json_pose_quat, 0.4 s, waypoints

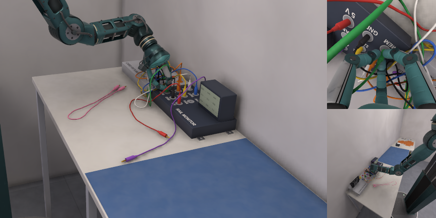R 527 -222 66, 26 -31 -92, 36 91 -21, 7, tips 0 -11 153, 10 6 153, -11 6 153. Base. Camera -589 -1072 677, 71 54 -45, 63 -77 6
{"arm": {"position": [0.527, -0.222, 0.066], "rotation": [0.156, 0.167, 0.964, -0.134], "gripper": 0.007, "thumb": [0.000, -0.011, 0.153], "index": [0.010, 0.006, 0.153], "middle": [-0.011, 0.006, 0.153]}, "base": [0.000, 0.000, 0.000]}

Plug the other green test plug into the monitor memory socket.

{"arm": {"position": [0.527, -0.223, 0.054], "rotation": [0.157, 0.167, 0.964, -0.135], "gripper": 0.021, "thumb": [0.000, 0.015, 0.137], "index": [-0.019, -0.012, 0.129], "middle": [0.018, -0.010, 0.130]}}
